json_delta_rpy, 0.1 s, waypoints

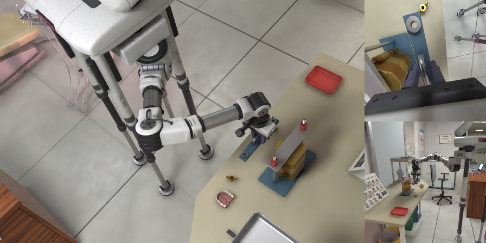R 665 105 950, 0 0 -100, -99 -13 0, 30. Base. Camera 1197 -423 2298, -50 23 -84, 65 74 -18

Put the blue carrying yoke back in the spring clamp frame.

{"arm": {"position": {"x": 30.0, "y": 9.6, "z": 64.1}, "rotation": {"roll": 0.0, "pitch": -0.3, "yaw": -0.2}, "grip": 0.16}, "base": {"forward": 0.1, "left": 0.7, "turn_left": 0.0}}
